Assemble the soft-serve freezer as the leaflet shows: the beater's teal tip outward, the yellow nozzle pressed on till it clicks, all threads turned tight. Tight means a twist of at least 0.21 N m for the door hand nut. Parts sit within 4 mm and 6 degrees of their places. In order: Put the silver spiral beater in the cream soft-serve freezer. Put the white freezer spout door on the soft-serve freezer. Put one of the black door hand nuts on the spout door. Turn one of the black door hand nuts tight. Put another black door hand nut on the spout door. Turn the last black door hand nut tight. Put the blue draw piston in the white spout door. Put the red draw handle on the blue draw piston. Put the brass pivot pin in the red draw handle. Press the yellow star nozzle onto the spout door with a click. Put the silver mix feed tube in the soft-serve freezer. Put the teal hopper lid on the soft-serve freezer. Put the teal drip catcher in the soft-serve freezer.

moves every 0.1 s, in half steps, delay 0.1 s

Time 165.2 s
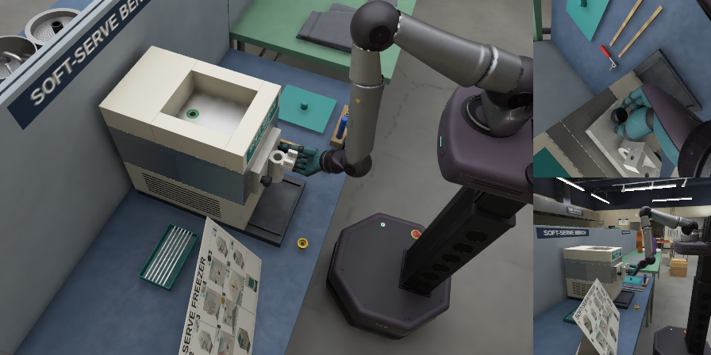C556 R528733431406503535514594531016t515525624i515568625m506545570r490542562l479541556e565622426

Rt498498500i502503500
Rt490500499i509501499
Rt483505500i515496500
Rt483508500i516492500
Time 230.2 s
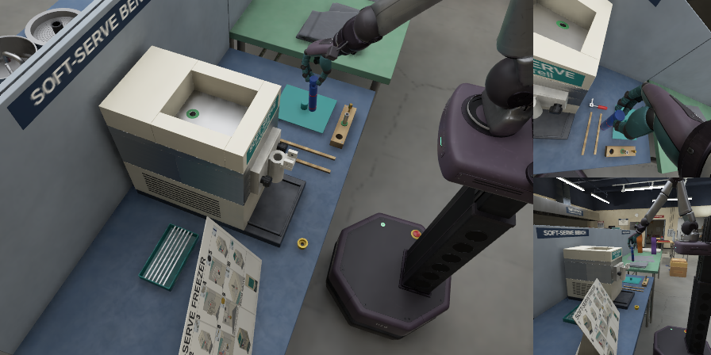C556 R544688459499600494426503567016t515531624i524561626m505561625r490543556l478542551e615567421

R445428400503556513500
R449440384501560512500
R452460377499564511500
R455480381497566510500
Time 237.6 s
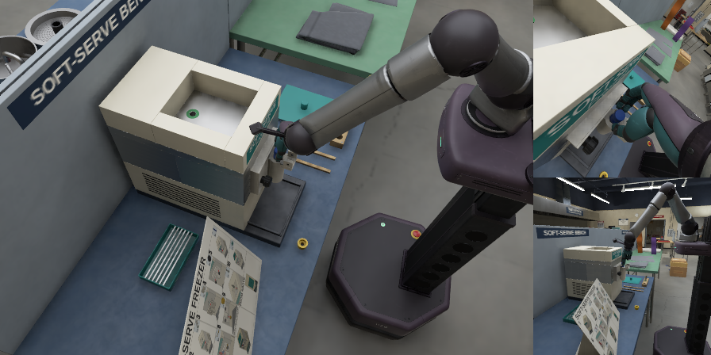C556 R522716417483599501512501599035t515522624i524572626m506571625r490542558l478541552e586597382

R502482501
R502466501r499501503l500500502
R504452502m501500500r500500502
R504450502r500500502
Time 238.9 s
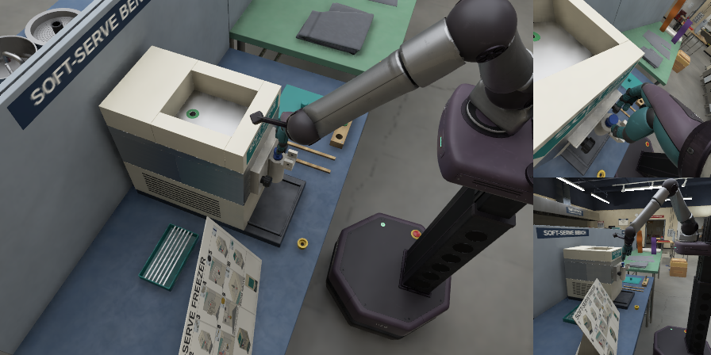C556 R523707418483599501510500600038t515521624i524573626m507573625r490541566l479539559e591590384

R604416591503448499500
R604416591502448496500
R601420592501448494500
R589440590499450493500
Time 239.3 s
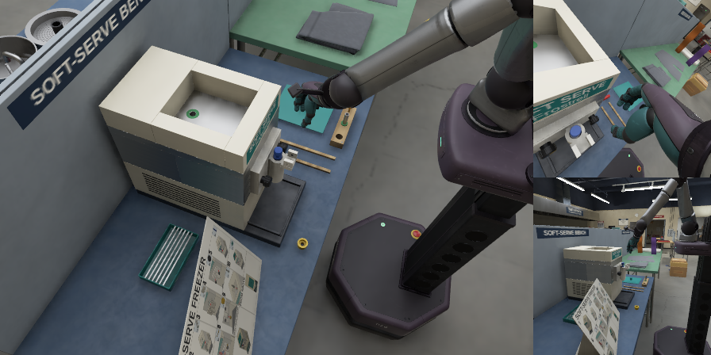C556 R538693432484599498481499598040t515519624i524575626m507575625r490541566l479539559e608574392

R573466586496450494500
R545508579491454495500
R519544573487456498500
R497578568482460500500
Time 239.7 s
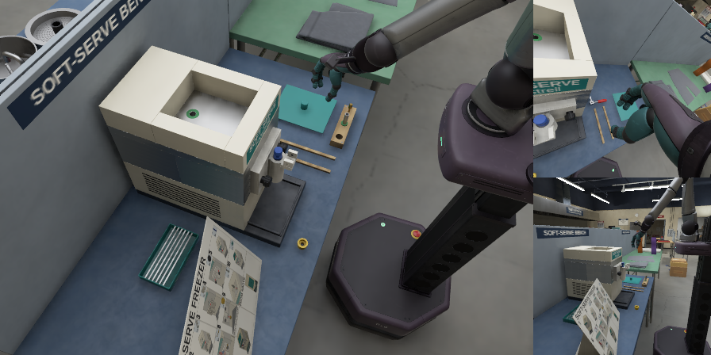C556 R551686446489599492454502589040t515519624i524575626m507575625r490541566l479539559e621566404

R483602565479462501500e358566538
R470622563479464503500e333596546
R462634562479466503500e330620557
R458640561483468503500e343636571
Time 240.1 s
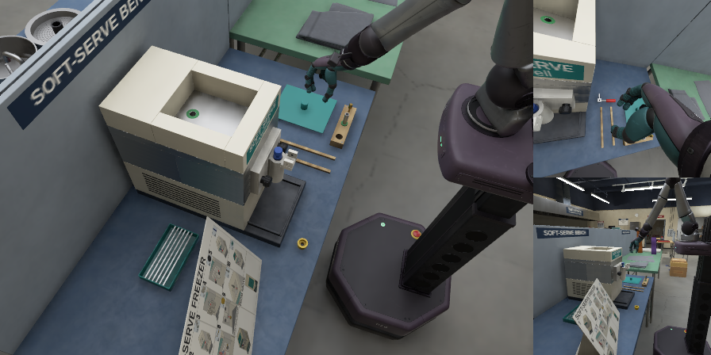C556 R549701457493598479435511575040t515519624i524575626m507575625r490541566l479539559e601574411

R453642561487468503500e365644577
R451642561494470504500e387650573
R450642560501472503500e407652565
R448640559507476504500e424652553
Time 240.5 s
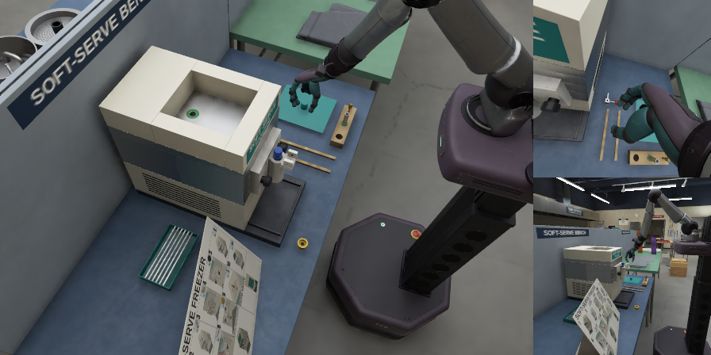C556 R541725466497595470422516560040t515519624i524575626m507575625r490541566l479539559e577597423

R446638558514478503500e436652537
R443638559523480503500
R443638559528480503500
R443636559532480503500
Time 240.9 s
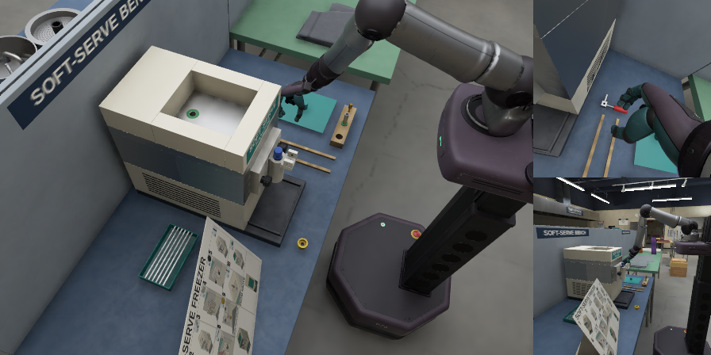C556 R532748477500597476414512550040t515519624i524575626m507575625r490541566l479539559e566621430

R442634556532482503500e480660499
R448622550529484504500
R454604542525486504500
R469568527518490505500
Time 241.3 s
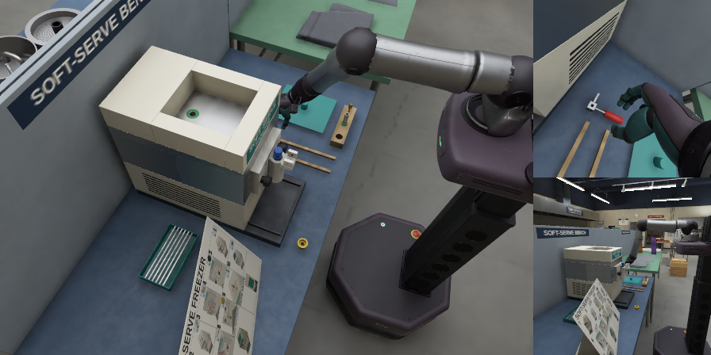C556 R523770487501600493409504541040t515519624i524575626m507575625r490541566l479539559e562647432

R482536513510496503500
hold
hold
hold
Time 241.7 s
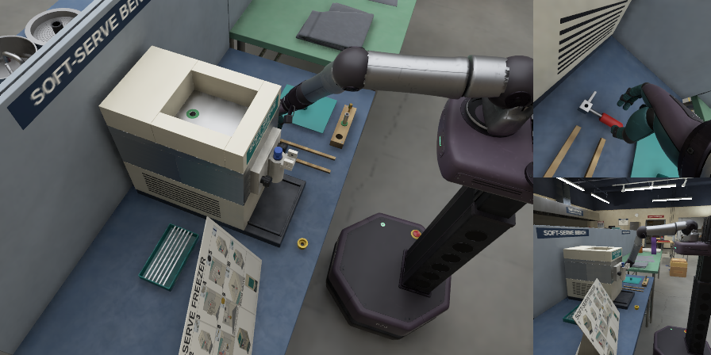C556 R519779491500600500407500537040t515519624i524575626m507575625r490541566l479539559e563657433

hold
hold
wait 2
R502500496
hold
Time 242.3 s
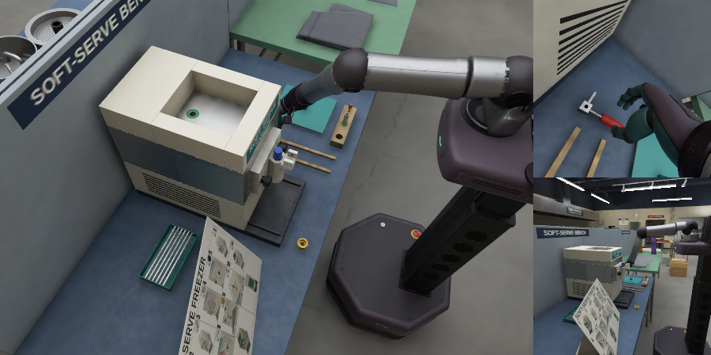C556 R519779491500600500407500537040t515519624i524575626m507575625r490541566l479539559e563657433

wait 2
R502498501
hold
R502510501t500503500i500498500m500499500
R503532499t500510498i499494499m499496499r500500498l500500499
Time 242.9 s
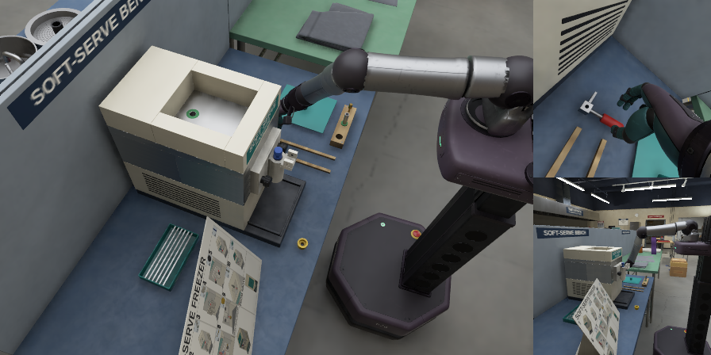C556 R519779491500600500407500537040t515520624i524575626m507575625r490541566l479539559e563658432

R504550500t500504500i500497500m500498500r499500500l500500501
R503552499t500499500i500499500r500500501l500500501e510556507
R502550501i500502500r500500501l500500501
R502544501
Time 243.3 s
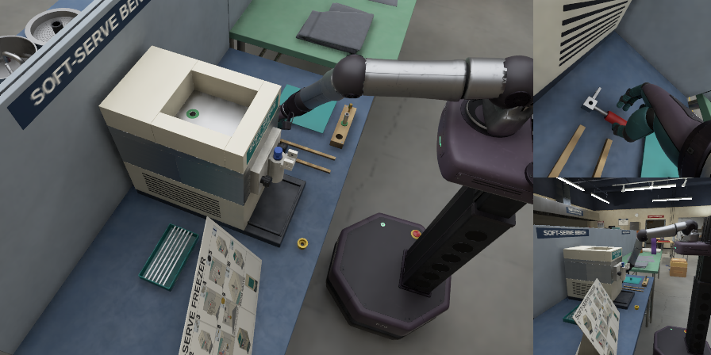C556 R519786490500600500407500537033t515524624i524571625m507572625r490540566l479539560e564663434

R502536501t500504500i500495500m500496500
R503524499t500504500i500496500
Rt500504500i500496500m500495500
Rt500503500i500495500m500495500
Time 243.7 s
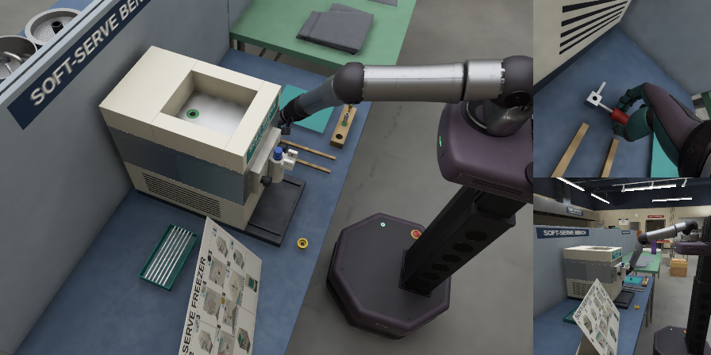C556 R519792490500600500407500538028t515526624i524568625m507569625r490540566l479539560e565670435

Rt500503500m500495500
Rt500503500i500495500m500495500
Rt500503500i500495500m500495500
Rt500499500i500499500m499500500
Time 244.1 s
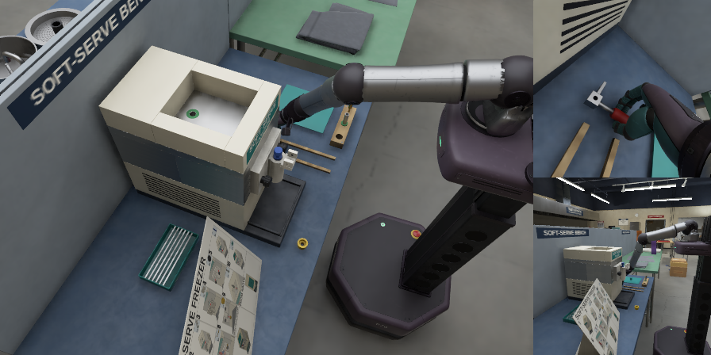C556 R519793490500600500407500537021t515528624i524564626m507564625r490540566l479539560e566670435

Rt501510497i499496498m499496498r500500499l500500499
Rt502521493i498491497m499492496r500500497l501500497
Rt503528489i498487495m500488494
Rt502526491m500488495r500500497l501501497
R502498501t502525491i498486495r500500497l501500497
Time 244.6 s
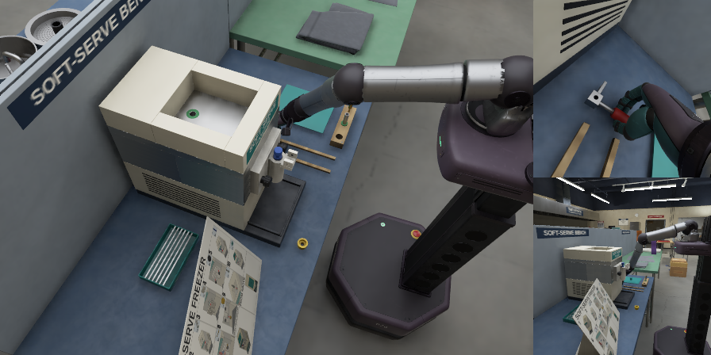C556 R519793490500600500407500537017t516531623i523563625m506563625r490540564l479539557e566670435

Rm499488495
Rr500500497l500500498
Rr500500497l500500498
R503484499
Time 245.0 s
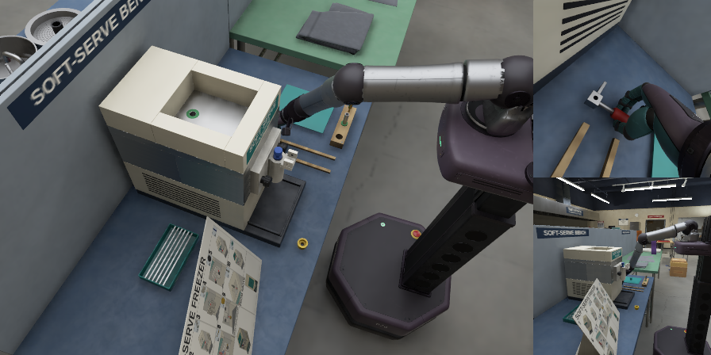C556 R519793490500600500407500537017t515531624i523562625m506562625r490540560l479539554e566670435

R503456499r500501497l500501498
R508428493503498499500
R521412486506496496500e478422455
R541402472512492490500e477414430
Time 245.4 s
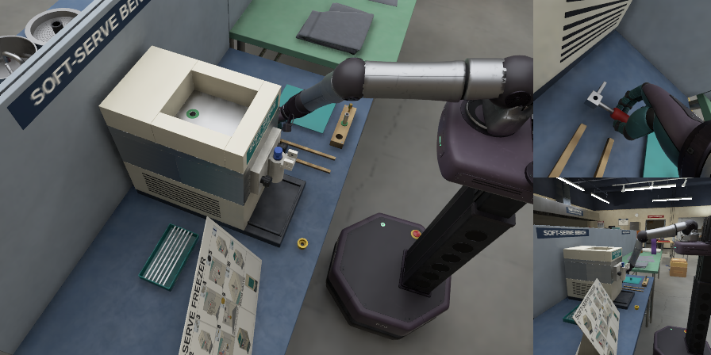C556 R519785490500600501407500537017t515531624i523562625m506562625r490541557l479540552e564665433

R563396456518490487500r499501499l500501499e480416398
R583392443522488482500e487414379
R592392437525486481500
R594392433526486480500
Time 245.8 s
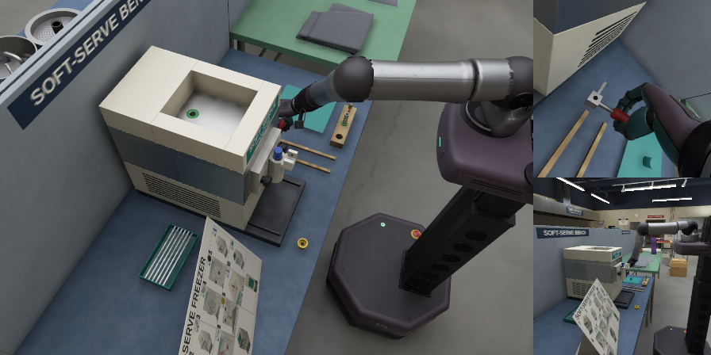C556 R530769483507599512405503532017t515530624i523562625m506562625r490542556l478541551e561651418

R597398433528488480500e525436349
R599400429532490480500
R601404425537492481500
R601408421540496482500
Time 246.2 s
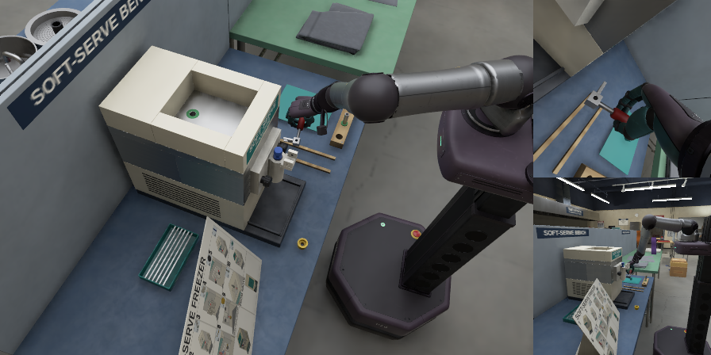C556 R546751472516594529404508526017t515530624i523562625m506562625r490542556l478541551e564640393

R602414417544500484500e613494299
R599422411548502484500e648514297
R591426409553502484500
R571428404555500485500
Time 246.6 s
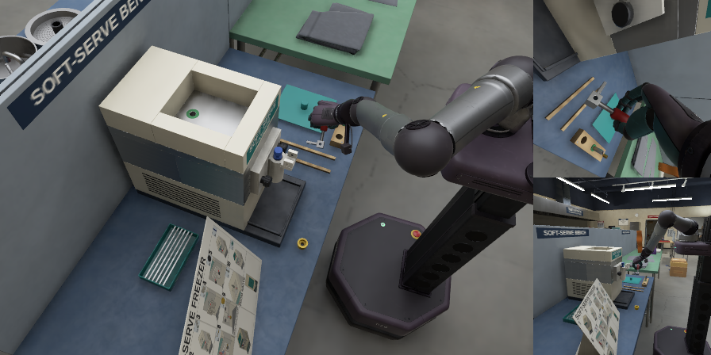C556 R562737459523582552404510527017t515530624i523562625m506562625r490542556l478541551e581638361

R546430400556496486500
R511434394557492484500
R477438385558488482500
R449440380559488481500
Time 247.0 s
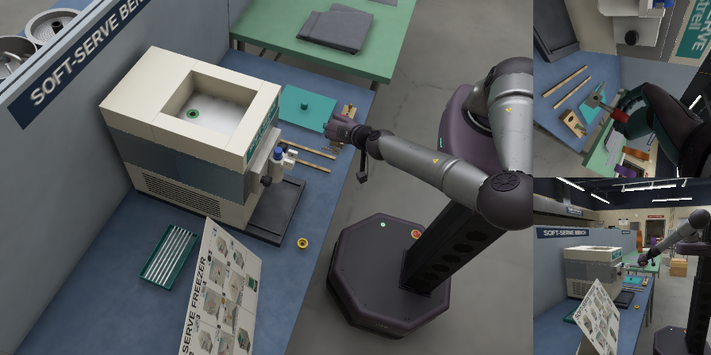C556 R569725443527560576404509528017t515530624i523562625m506562625r490542556l478541551e614640336

R434442377560490483500
R427442378560494488500
R425442379561498495500
R427446387557502498500
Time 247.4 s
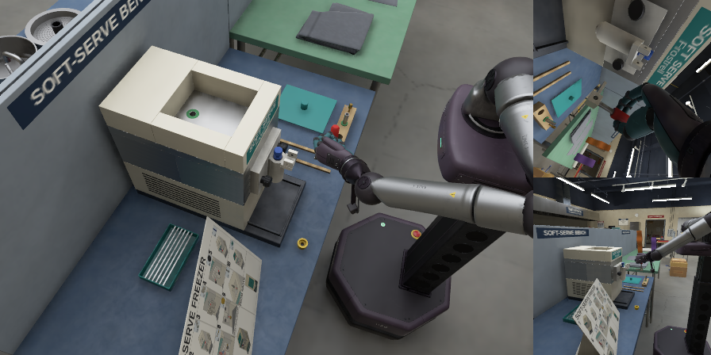C556 R558714423527528592404508525017t515530624i523562625m506562625r490542556l478541551e630642331

R436452400551504501500
R452462426539504502500
R474478458
hold
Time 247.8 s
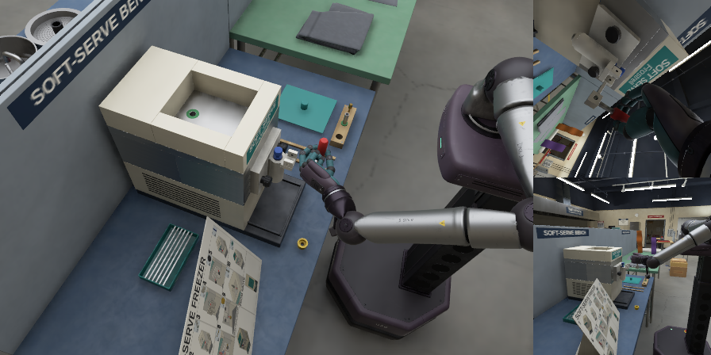C556 R548706407528502596404500528017t515530624i523562625m506562625r490542556l478541551e631650330

R499496497503500499500
Rt501525490r500501499
hold
R501498503
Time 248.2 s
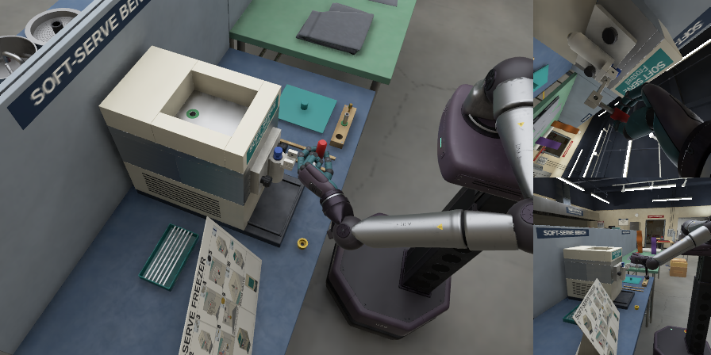C556 R547705406528500596404500528017t515531624i523562625m506562625r490542556l478541551e630652331

R495496506498496499500
R487494512498492499500
R485494512498492499500
R485496512498494499500
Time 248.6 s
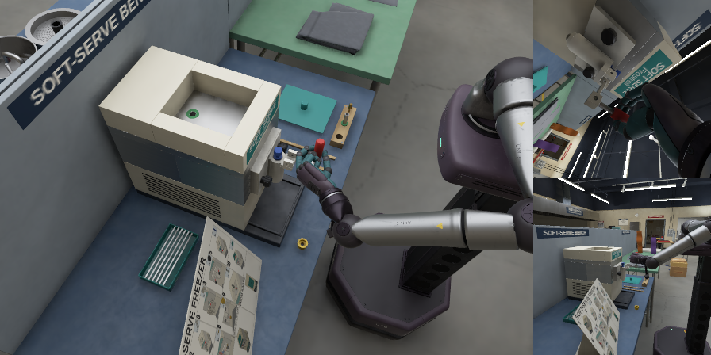C556 R546704407526500597403500526017t515531623i523562625m506562625r490543556l478541551e630651331

R488496510
R493498510
R495498509
R496498507500502500500
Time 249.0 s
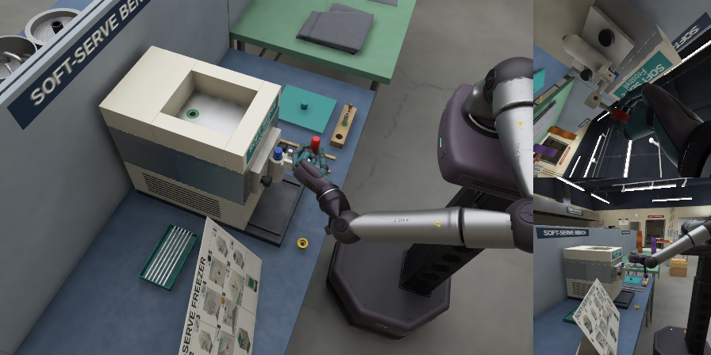C556 R543704408524501597403501524017t515531623i523562625m506562625r490543556l478541551e629651331

R493498505500508500500
R487498503500514500500
R481500502500516500500
R478500504500514500500
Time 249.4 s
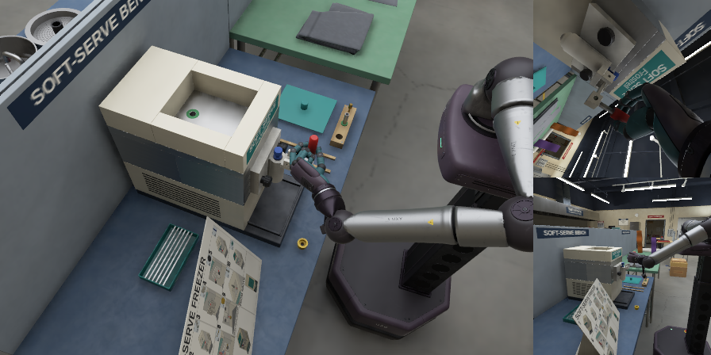C556 R542704409529501596404501529017t515531623i523562625m506562625r490543556l478541551e626651332

R474500507500510500500
R475498510500508500500
R483498507
hold
